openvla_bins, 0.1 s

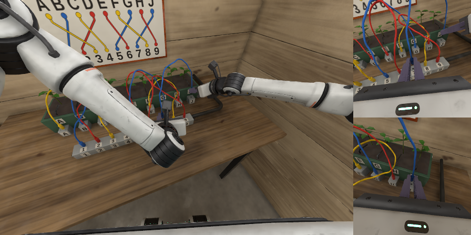R 87 -148 636, -43 -13 90, 85 -39 35, 11. L -61 -7 504, -16 -30 94, 98 -12 12, 11. Base. Camera 467, 0 -67 -74

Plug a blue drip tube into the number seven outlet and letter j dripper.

128 129 129 128 128 128 0 128 129 129 128 128 128 1 128 128 128
